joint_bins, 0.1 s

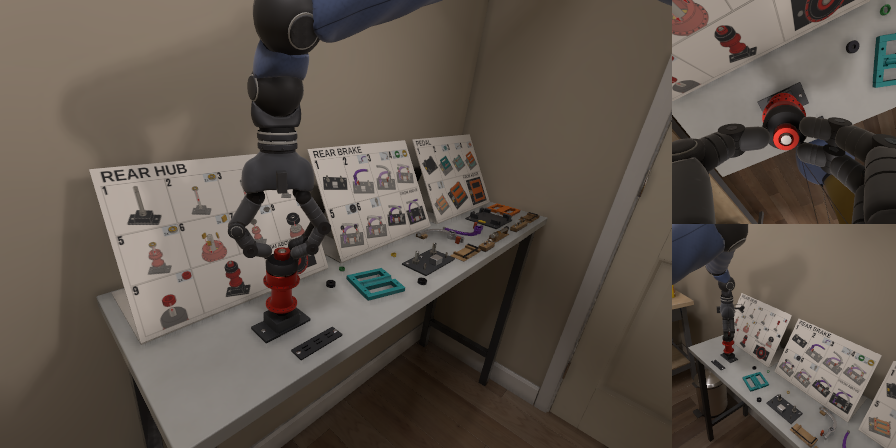R joints 125 32 -138 95 -61 28 -70, 823 -287 147, -4 1 -100, -78 -62 3, 29, tips 0 -26 159, 15 25 160, -15 25 160. Torso joints 674. Base. Camera 548 162 421, 34 -86 -38, -92 -39 7

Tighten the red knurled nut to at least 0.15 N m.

131 124 122 129 133 130 91 47 128 128 128 128 128 128 128 128 128 128 128 128 128
